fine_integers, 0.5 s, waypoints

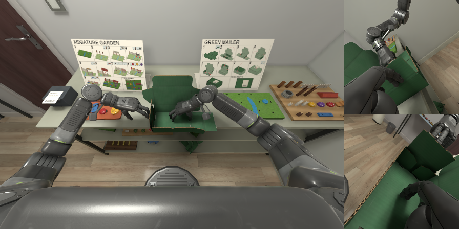R 415 -52 816, 1 1 -100, -1 100 1, 82, tips 15 -1 124, 23 94 126, 6 98 125, -10 41 65, -21 39 58. L 390 169 880, 0 -28 -96, -1 96 -28, 82, tips 15 3 125, 24 -95 126, 6 -93 125, -10 -40 67, -21 -39 60. Base. Head 0 55. Camera 76 1 1382, 55 0 -84, 0 -100 0
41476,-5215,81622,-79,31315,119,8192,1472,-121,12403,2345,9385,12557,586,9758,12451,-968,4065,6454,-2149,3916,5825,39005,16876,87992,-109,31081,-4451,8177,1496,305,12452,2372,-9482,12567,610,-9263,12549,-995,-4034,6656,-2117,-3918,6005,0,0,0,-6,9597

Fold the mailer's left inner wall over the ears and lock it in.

41246,-5574,80208,-5,31394,-343,8180,1541,-121,12415,2338,9561,12546,581,9550,12546,-969,4065,6470,-2144,3941,5824,39746,11813,88953,-87,30717,-6405,5271,1500,-1330,12452,2369,-8020,12548,608,-7911,12542,-1016,-4015,6692,-2083,-3924,6001,-1,1,0,2,9590
